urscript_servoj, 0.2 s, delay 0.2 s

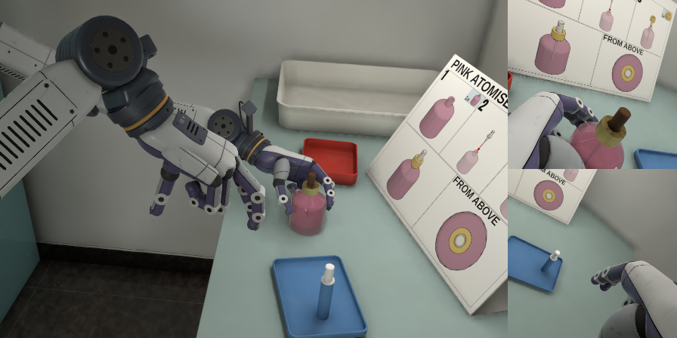R joints 77 31 -61 95 -131 92 -128, 638 -127 1042, 0 0 -100, 100 0 0, 96, tips 15 -12 123, 24 105 124, 6 106 125, -10 40 66, -22 39 60. L joints 45 26 -39 57 76 -23 36, 777 174 848, 34 -82 -47, -92 -38 0, 63, tips 15 -8 124, 24 -86 125, 6 -87 125, -10 -40 65, -22 -39 60. Torso joints 668. Camera 729 -658 1449, -6 84 -54, 100 9 4
servoj([1.3518, 0.5414, -1.0577, 1.6584, -2.2808, 1.6048, -2.2318]) # right
rq_move(0) # right
set_thumb([0.015, -0.012, 0.123]) # right
set_index([0.024, 0.105, 0.124]) # right
set_middle([0.006, 0.106, 0.125]) # right
set_ring([-0.010, 0.040, 0.066]) # right
set_little([-0.022, 0.039, 0.060]) # right
servoj([0.7771, 0.4519, -0.6800, 0.9979, 1.3313, -0.3974, 0.6332]) # left
rq_move(87) # left
set_thumb([0.015, -0.008, 0.124]) # left
set_index([0.024, -0.086, 0.125]) # left
set_middle([0.006, -0.087, 0.125]) # left
set_ring([-0.010, -0.040, 0.065]) # left
set_little([-0.022, -0.039, 0.060]) # left
set_torso([0.668])

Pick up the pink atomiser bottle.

servoj([1.3590, 0.4849, -1.0853, 1.6339, -2.3381, 1.6593, -2.1144]) # right
rq_move(56) # right
set_thumb([0.015, 0.003, 0.124]) # right
set_index([0.024, 0.088, 0.126]) # right
set_middle([0.006, 0.091, 0.125]) # right
set_little([-0.021, 0.039, 0.060]) # right
servoj([0.7771, 0.4520, -0.6792, 0.9963, 1.3347, -0.3975, 0.6296]) # left
rq_move(139) # left
set_thumb([0.018, -0.046, 0.116]) # left
set_index([0.022, -0.066, 0.123]) # left
set_middle([0.006, -0.069, 0.122]) # left
set_ring([-0.010, -0.040, 0.063]) # left
set_little([-0.021, -0.039, 0.056]) # left
